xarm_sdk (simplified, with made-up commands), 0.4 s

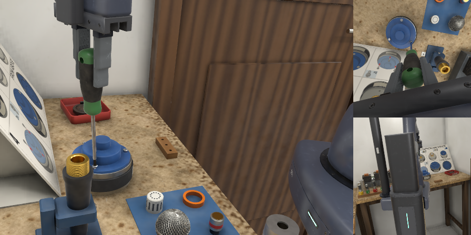R 524 12 220, 0 -1 -100, -78 62 0, 32. Camera 401 496 392, -1 -91 -42, -99 -3 11
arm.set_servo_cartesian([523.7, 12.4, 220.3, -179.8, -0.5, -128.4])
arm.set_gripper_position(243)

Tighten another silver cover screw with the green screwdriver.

arm.set_servo_cartesian([521.3, 13.8, 226.9, -180.0, -0.2, -109.9])
arm.set_gripper_position(169)
